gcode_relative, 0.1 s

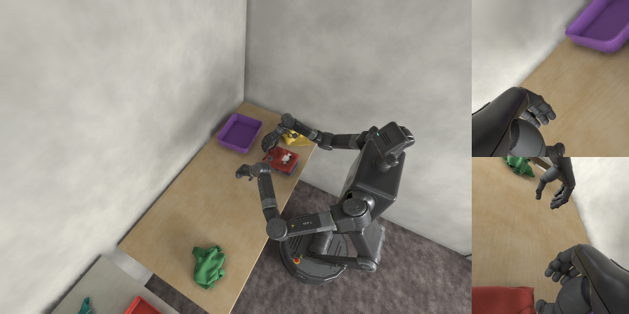R 525 -116 175, 0 1 -100, 50 86 1, 36, tips 15 21 124, 21 72 126, 4 72 125, -13 73 122, -28 74 109. L 562 131 166, 0 1 -100, -98 18 0, 37, tips 15 -21 124, 21 -73 126, 4 -72 125, -12 -73 121, -28 -75 109. Base. Camera 228 827 1383, 30 -52 -80, -86 -50 0

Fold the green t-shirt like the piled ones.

T1 G91 G1 X0.0 Y0.6 Z0.1 A0.0 B0.0 C0.0 S36.2
T2 G91 G1 X0.0 Y0.6 Z-0.1 A0.0 B0.0 C0.0 S36.6
M100 (base) 2.8 26.9 -0.1
